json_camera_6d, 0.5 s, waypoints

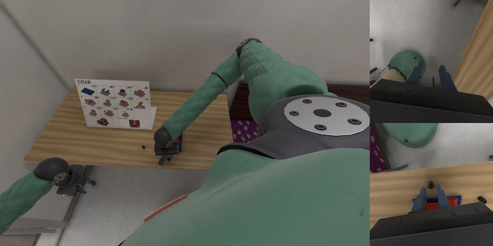R -90 182 833, 0 58 82, -100 6 -5, 25. L -439 279 681, 0 58 82, 6 -82 58, 40. Head -39 54. Camera 1552, 0 -58 -82
{"right": {"position": [-0.090, 0.182, 0.833], "rotation": [0.080, 0.815, -0.574, -0.997, 0.063, -0.050], "gripper": 0.025}, "left": {"position": [-0.439, 0.279, 0.681], "rotation": [-0.998, -0.050, 0.031, 0.058, -0.815, 0.576], "gripper": 0.040}, "head": [-0.683, 0.949]}

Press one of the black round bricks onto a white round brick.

{"right": {"position": [-0.090, 0.198, 0.857], "rotation": [0.080, 0.814, -0.575, -0.997, 0.063, -0.049], "gripper": 0.025}, "left": {"position": [-0.439, 0.279, 0.682], "rotation": [-0.998, -0.051, 0.030, 0.059, -0.815, 0.577], "gripper": 0.040}, "head": [-0.681, 0.949]}
